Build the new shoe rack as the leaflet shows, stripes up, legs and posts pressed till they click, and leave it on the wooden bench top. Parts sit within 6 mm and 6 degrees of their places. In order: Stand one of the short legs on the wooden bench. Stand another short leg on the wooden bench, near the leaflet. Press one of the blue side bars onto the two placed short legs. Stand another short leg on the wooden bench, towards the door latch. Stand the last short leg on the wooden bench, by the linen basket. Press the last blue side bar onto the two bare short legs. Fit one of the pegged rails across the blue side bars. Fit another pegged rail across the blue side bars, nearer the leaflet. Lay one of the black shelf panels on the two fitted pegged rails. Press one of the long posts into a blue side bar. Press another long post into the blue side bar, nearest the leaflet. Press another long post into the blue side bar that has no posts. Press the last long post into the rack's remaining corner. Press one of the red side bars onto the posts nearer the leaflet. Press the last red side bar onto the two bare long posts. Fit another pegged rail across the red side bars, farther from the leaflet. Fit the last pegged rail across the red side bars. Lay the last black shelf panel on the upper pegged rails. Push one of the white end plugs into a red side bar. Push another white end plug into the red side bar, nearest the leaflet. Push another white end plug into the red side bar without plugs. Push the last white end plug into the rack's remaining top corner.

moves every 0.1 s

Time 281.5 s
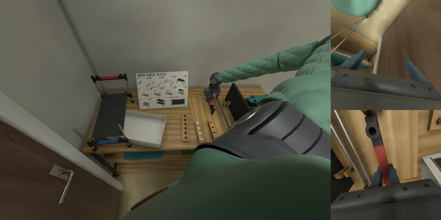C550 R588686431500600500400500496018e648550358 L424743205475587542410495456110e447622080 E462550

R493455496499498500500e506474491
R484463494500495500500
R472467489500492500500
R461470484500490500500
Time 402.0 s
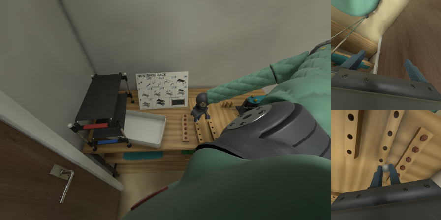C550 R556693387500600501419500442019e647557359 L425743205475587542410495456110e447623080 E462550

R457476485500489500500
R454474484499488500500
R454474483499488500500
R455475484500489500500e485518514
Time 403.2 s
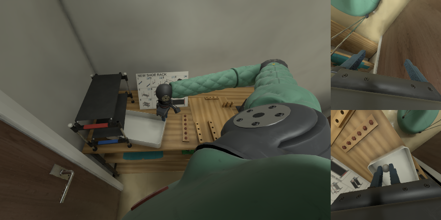C550 R497661367500600500459500409019e621587378 L425743205475587542410495456110e448623080 E462550

R454474483500488500500e454521522
R454474483501488500500
R455475484501489500500
R454474483500488500500
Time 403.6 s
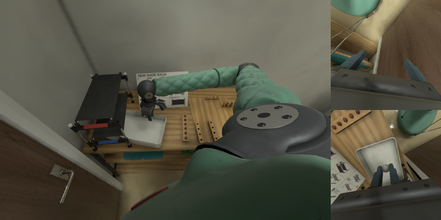C550 R477651360500600501476501403019e599596387 L425743205475587542410495456110e448623080 E462550

R454474483500488500500
R455475483500489500500
R455474483500488500500e442505515
R455474484500488501500
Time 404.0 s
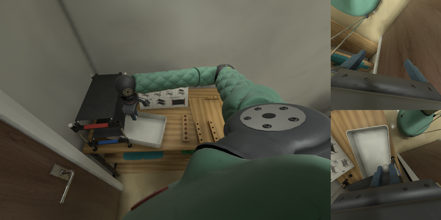C550 R457640353500600500494500400019e575601394 L426743205475587542410495456110e449622080 E462550

R457475484500489501500
R462478486500491500500
R470482488500492500500e459488508
R481488493500495500500e476479510
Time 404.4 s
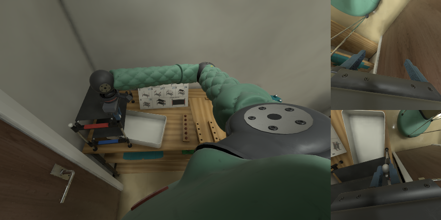C550 R441631347500600500509500400019e553599398 L426743205475587542410495456110e449622080 E462550

R493494497500498501500e490484506
Re497496501
hold
hold
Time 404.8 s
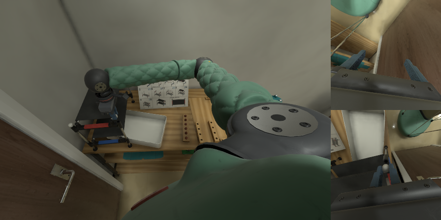C550 R439629346500600500511500401019e551595399 L426743205475587542410495456110e449622080 E462550

hold
R500499499
hold
hold
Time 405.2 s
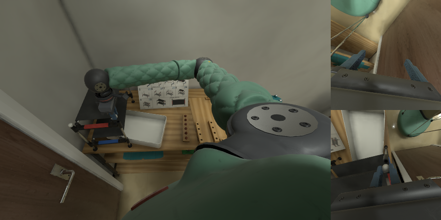C550 R438629346499600500510500401019e551595399 L426743205475587542410495456110e449622080 E462550

hold
hold
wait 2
R503499500
hold
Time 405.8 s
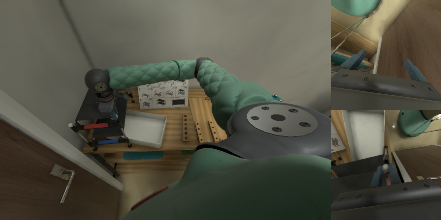C550 R439629346499600500510500401019e551595399 L426743205475587542410495456110e449622080 E462550

hold
hold
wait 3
R501506499
R501513499
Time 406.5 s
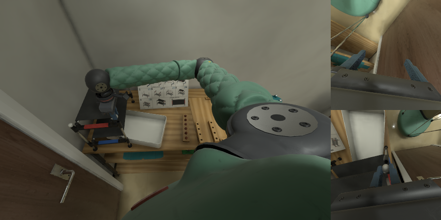C550 R439631346499600500510500401019e551595399 L426743205475587542410495456110e449622080 E462550

R501514499
R502512499500499500500
R501510499
R501508500
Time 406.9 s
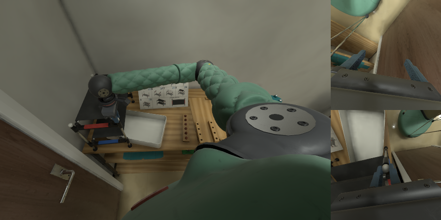C550 R439637346500600500511500401019e552598398 L426743205475587542410495456110e449622080 E462550

R501508500
R501510499
R501513499
R501514500
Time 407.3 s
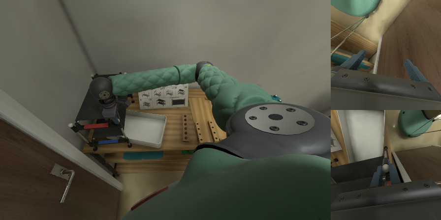C550 R439639347499600500511500401019e552600398 L426743205475587542410495456110e449623080 E462550

R501512500
hold
hold
R502507500
R502504500
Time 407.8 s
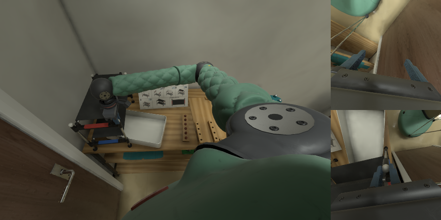C550 R438640347499600500511500401019e552600398 L425743206475587542410495456110e448623081 E462550

R501502499
R501500499500500499512
R502499499
hold
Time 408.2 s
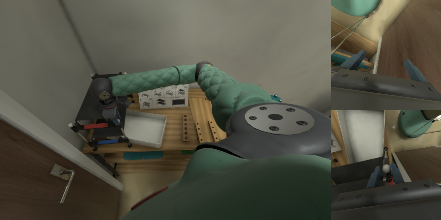C550 R439640346500600500511500401031e552600397 L426743205475587542410495456110e449622080 E462550

hold
hold
hold
hold
R501489500
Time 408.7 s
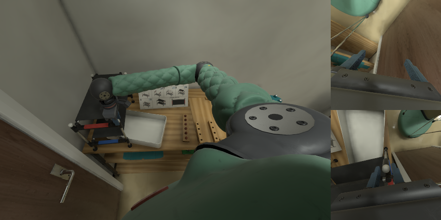C550 R439640346500600500511500401031e552600398 L426743205475587542410495456110e449622080 E462550

R501479500
R501471504
R502467511500501500540
R504466522500501500540
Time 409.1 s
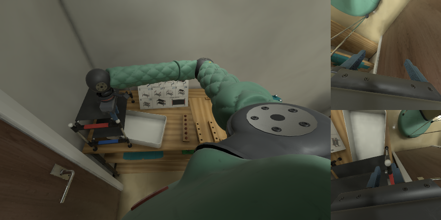C550 R439628349500600500511500401031e552594399 L426743205475587542410495456110e449622080 E462550

R506467532500500500540e514475507
R507468537500500500540e516476506
R506467538500500500520
R506469536e513473505
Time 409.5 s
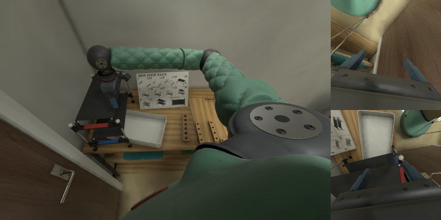C550 R441614364500600500511500401089e558585402 L426743205475587542410495456110e449622080 E462550

R505471533e513466506
R504479523e509476504
R503486515
R502492507
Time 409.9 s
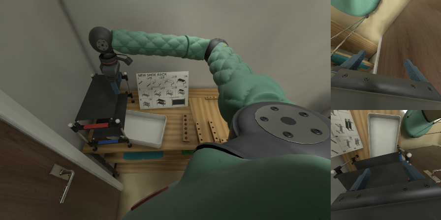C550 R443605375500600500511500401089e563574403 L426743205475587542410495456110e449622079 E462550

hold
hold
hold
hold
R500499498
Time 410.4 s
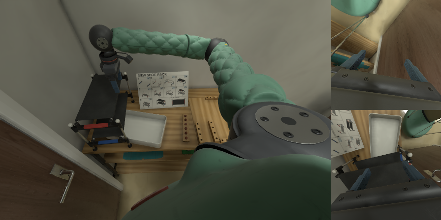C550 R443604376500600500511500401089e563574403 L426743205475587542410495456110e449622079 E462550

hold
R500499498
hold
hold
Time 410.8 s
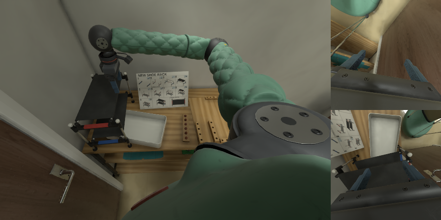C550 R443604376500600500511500401089e563574403 L426743205475587542410495456110e449622079 E462550

hold
hold
hold
hold
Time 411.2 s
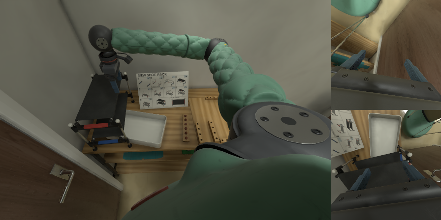C550 R443604376500600500511500401089e562574403 L426743205475587542410495456110e449622079 E462550

done
